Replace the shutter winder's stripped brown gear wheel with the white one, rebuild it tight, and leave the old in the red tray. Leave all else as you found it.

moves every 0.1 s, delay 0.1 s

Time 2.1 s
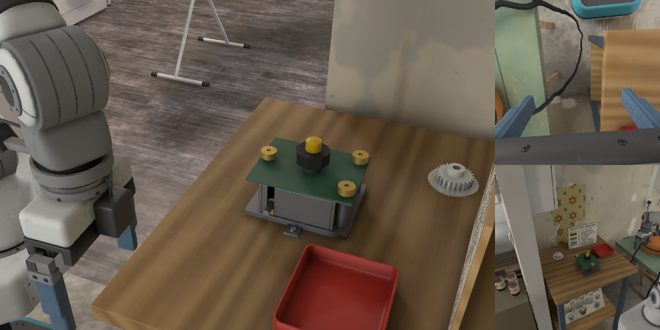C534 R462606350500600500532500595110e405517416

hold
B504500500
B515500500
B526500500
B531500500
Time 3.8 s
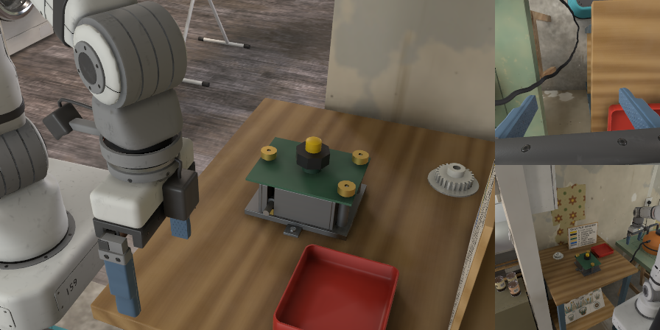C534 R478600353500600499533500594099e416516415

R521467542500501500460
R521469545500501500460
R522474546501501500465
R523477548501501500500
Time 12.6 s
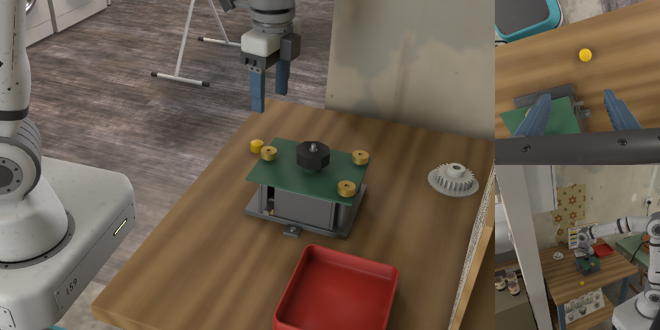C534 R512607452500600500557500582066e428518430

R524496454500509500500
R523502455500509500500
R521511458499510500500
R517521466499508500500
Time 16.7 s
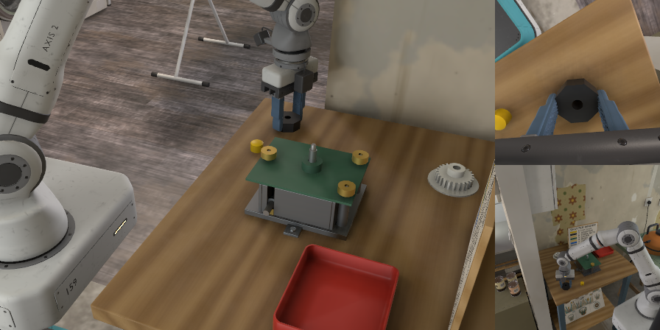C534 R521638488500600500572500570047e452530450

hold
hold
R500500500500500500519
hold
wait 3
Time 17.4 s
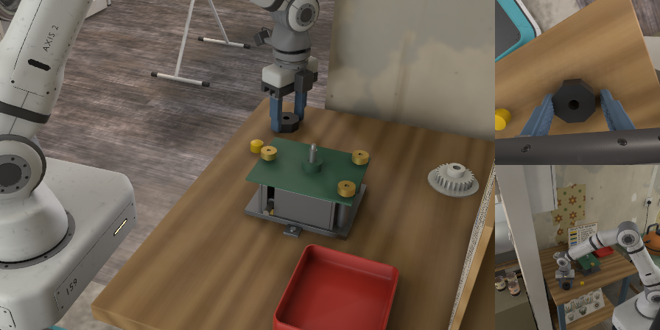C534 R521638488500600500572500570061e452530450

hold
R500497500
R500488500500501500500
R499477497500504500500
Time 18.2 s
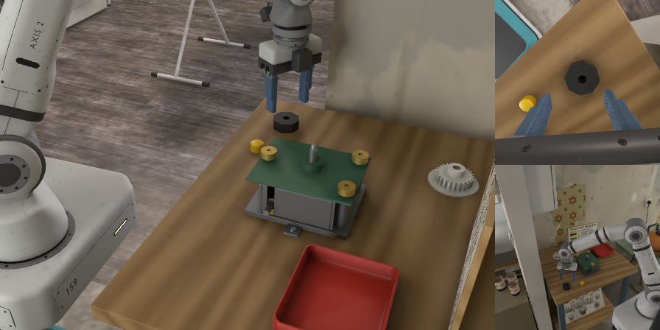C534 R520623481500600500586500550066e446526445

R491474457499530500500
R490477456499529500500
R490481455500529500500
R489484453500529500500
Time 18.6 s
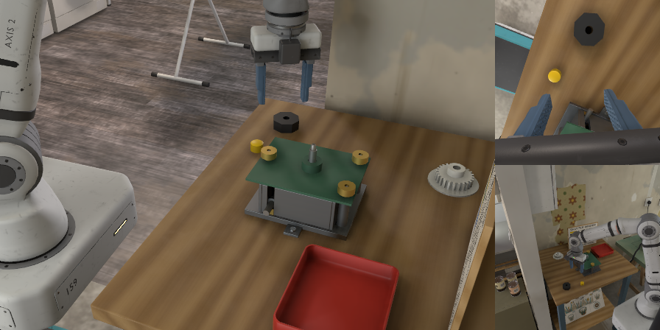C534 R516612463500600500600500509066e436521436

R489486452499529501500
R489488452499529501500
R490492453499529500500
R490500456499529500500
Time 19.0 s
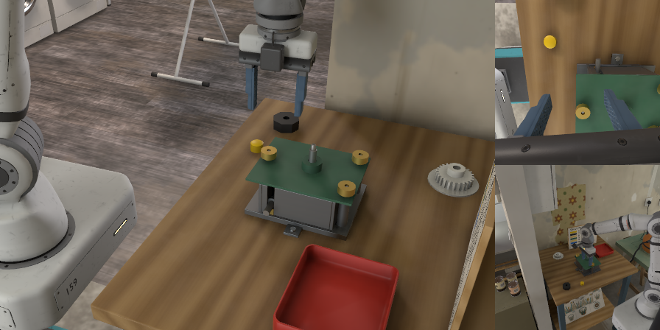C534 R511607443500600501594500467066e427518429

R493520471499528500500
R497536487500526500500
R500536497500518500500
R500524499500509500500
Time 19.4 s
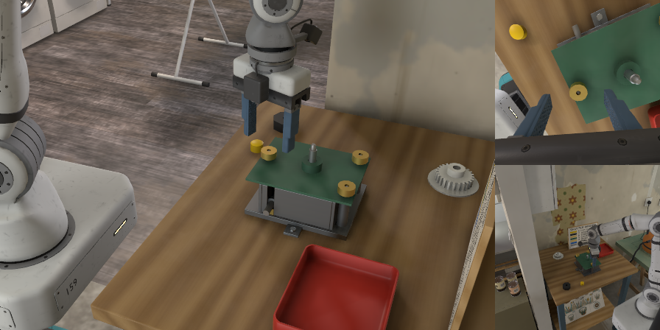C534 R509617433500600501574501433066e425517426

R500512500499503500500
hold
hold
hold
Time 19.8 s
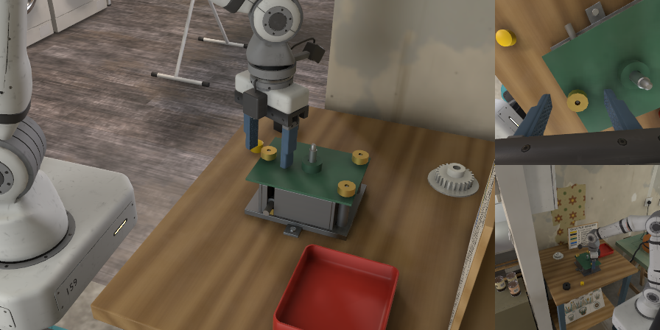C534 R509621433500600500571500430066e428518426

R500499500500500500460
R500499500500500500460
R500500500500500500460
hold
R500500500500500500460
R499499500500500500460
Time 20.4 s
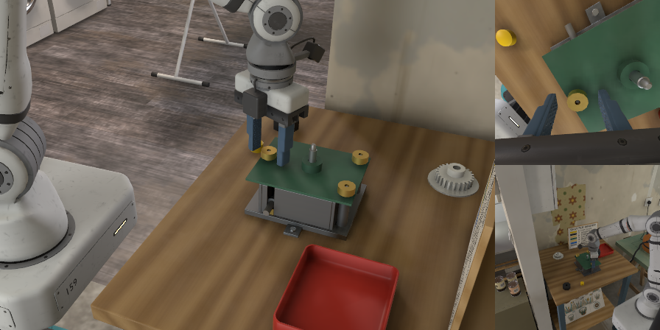C534 R509621433500600500571500430047e428518426

R499499500500500500462
R500500500
hold
hold
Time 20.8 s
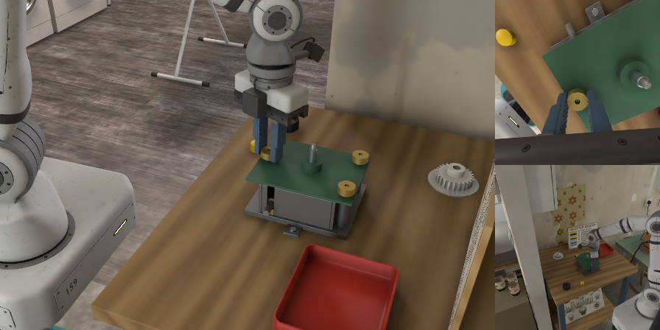C534 R509621433500600500571500430023e428518426

R500500500500494500500
R500500500501473500500
R500500500501451500500
R500500500501441500500
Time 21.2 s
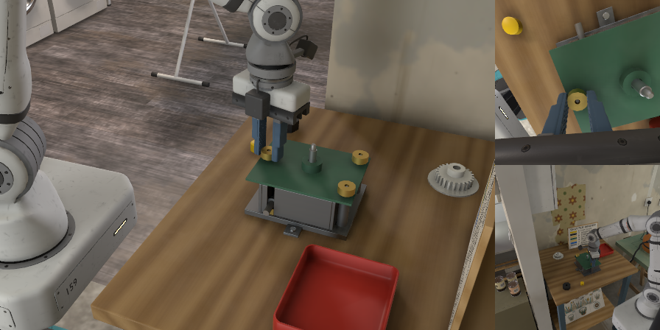C534 R509621433500600500587500450023e428518426

R500500500500439500500
R500500500500439500500
R500500500500439500500
R500500500500439500500
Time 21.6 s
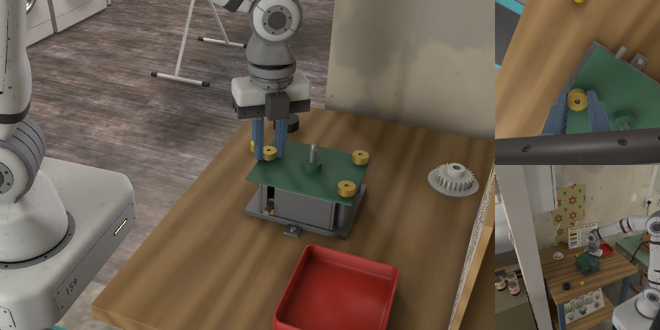C534 R509621433500600500594500535023e428518426

R500500500500439500500
R500499500500439501500
R500499500500439501500
R500499499500439500500
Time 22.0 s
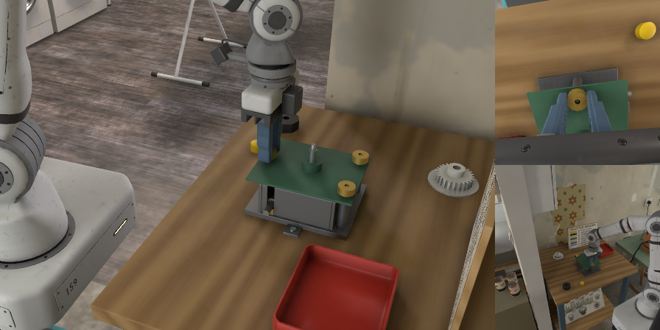C534 R509621433500600500533500595023e428518426

R500499499500439500500
R500499499500439500500
R500499499500438500500
R500499499500438500500
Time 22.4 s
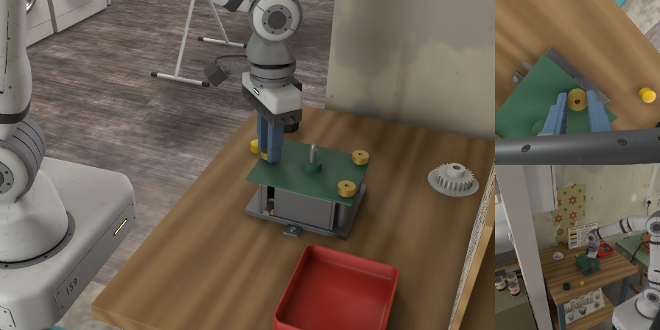C534 R509621433500600500448500585023e428518426

R500499499500439500500
R500499499500439501500
R500499499500439501500
R500499499500439500500
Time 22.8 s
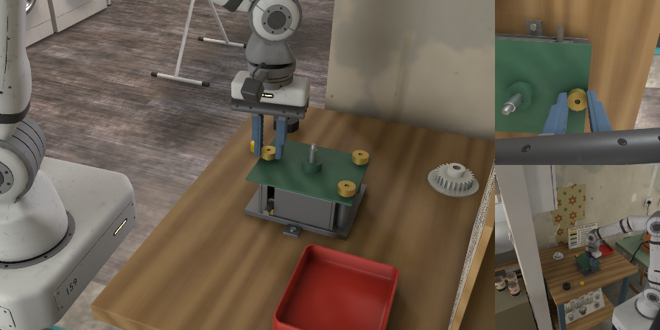C534 R509621433500600500401500513023e428518426

R500499499500439500500
R500498499500439500500
R500498499500439500500
R500498499500439500500
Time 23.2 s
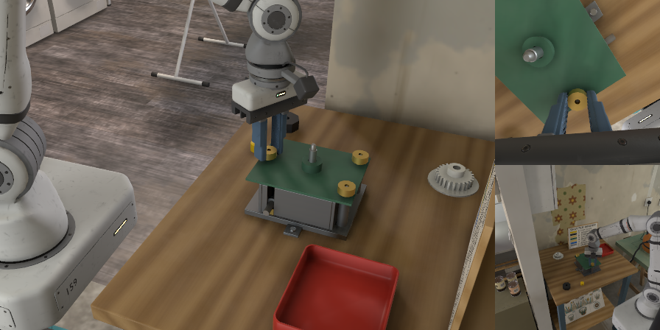C534 R509621433500600500427500432023e428518426

R500498500500444500500
R501498500500465500500
hold
hold
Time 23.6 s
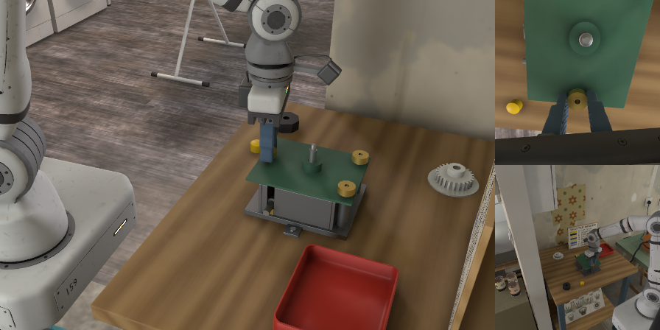C534 R509621433500600500482500402023e428518426

R500500500500500500500
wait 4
R500500500500500500511
hold
hold
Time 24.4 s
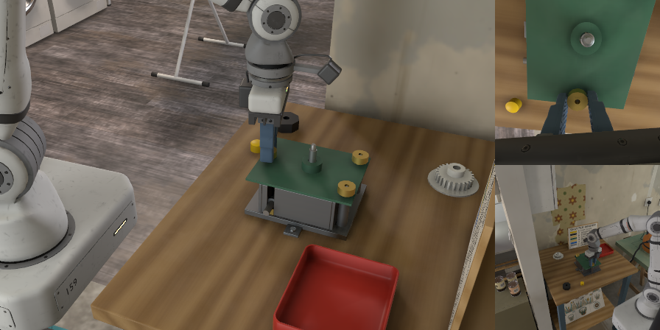C534 R509621433500600500483500402029e428518426

hold
R500499500500511500500
R500499500500533500500
R501499500500551500500
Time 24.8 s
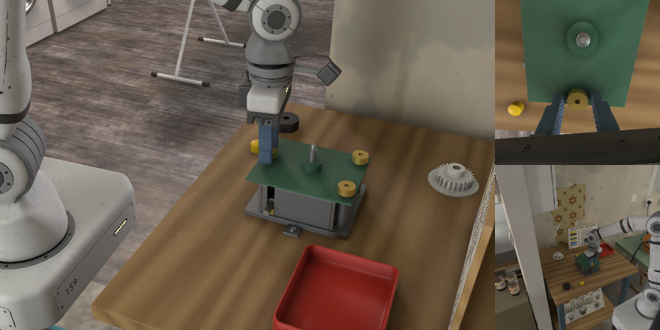C534 R509621433500600500471500404034e428518426

R500499499500558500500
R500500499500558500500
R500500500500558500500
R500500500500558500500
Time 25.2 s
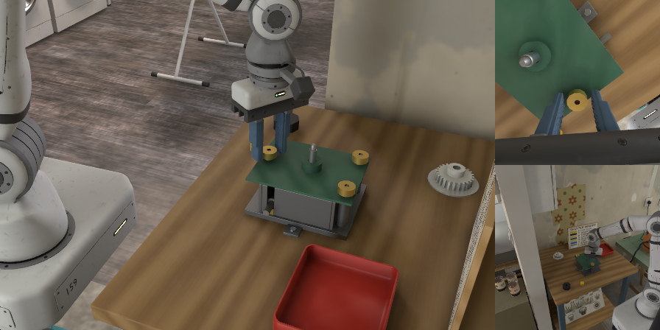C534 R509620433500600500410500456034e428518426

R500500500500559500500
R500500500500559500500
R500500500500558500500
R500500500500558500500
